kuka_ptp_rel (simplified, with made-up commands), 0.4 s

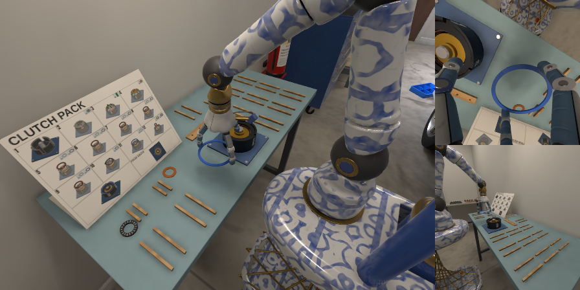R joints 15 10 27 124 -12 48 -69, 403 45 110, 0 -7 -100, 2 100 -7, 134, tips 0 -88 143, 60 31 150, -62 30 150. Torso joints 521. Base. Camera 117 472 604, 42 -59 -69, -82 -58 0

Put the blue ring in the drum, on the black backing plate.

PTP_REL {A1 9.88, A2 0.95, A3 -5.56, A4 -1.34, A5 0.62, A6 -1.47, A7 -16.67}
GRIP(118.7)
